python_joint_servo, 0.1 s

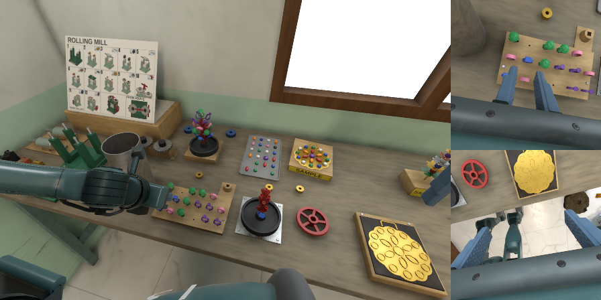R joints -26 123 34 117 -62 80 -138, 377 -299 286, 0 0 -100, 0 -100 0, 110. L joints 93 77 -123 142 -149 63 -97, 370 271 105, 55 0 -84, 1 -100 1, 26. Torso joints 461. Base. Head 16 41. Camera 110 23 547, 72 20 -66, 27 -96 0
right.servo_j([-0.459, 2.143, 0.592, 2.050, -1.090, 1.393, -2.411])
right.gripper.move(0.110)
left.servo_j([1.631, 1.348, -2.147, 2.479, -2.596, 1.097, -1.686])
left.gripper.move(0.026)
torso.move(0.461)
base.move(0.000, 0.000, 0.000)
head.move(0.276, 0.721)

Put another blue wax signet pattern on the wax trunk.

right.servo_j([-0.460, 2.144, 0.592, 2.048, -1.091, 1.392, -2.412])
left.servo_j([1.573, 1.416, -2.178, 2.428, -2.701, 1.006, -1.705])
